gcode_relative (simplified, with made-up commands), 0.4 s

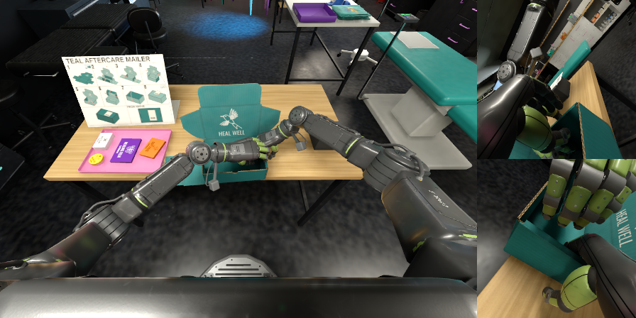R 535 -107 829, 0 -1 -100, -5 100 -1, 34, tips 15 23 124, 21 71 125, 4 72 125, -12 72 121, -28 74 110. L 465 -70 906, 31 -48 -82, -3 86 -51, 32, tips 15 -23 124, 21 -68 125, 4 -72 125, -12 -72 122, -28 -74 109. Base. Head 0 54. Camera 97 -1 1430, 58 0 -81, 0 -100 0

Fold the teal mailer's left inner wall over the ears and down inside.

T1 G91 G1 X-0.3 Y5.0 Z30.4 A0.0 B0.0 C0.0 S46.1
T1 M100 (thumb) 0.0 -5.7 0.0
T1 M100 (index) 0.0 6.1 0.0
T1 M100 (middle) 0.0 6.2 0.1
T1 M100 (ring) 0.0 5.7 0.0
T1 M100 (little) 0.2 5.6 0.0
T2 G91 G1 X-24.7 Y70.2 Z17.8 A-0.3 B5.1 C12.4 S91.4
T2 M100 (thumb) 0.0 18.1 0.2
T2 M100 (index) 0.1 -21.8 1.1
T2 M100 (middle) 0.0 -17.9 0.3
T2 M100 (ring) -0.1 -19.0 0.0
T2 M100 (little) 0.0 -16.2 -4.3
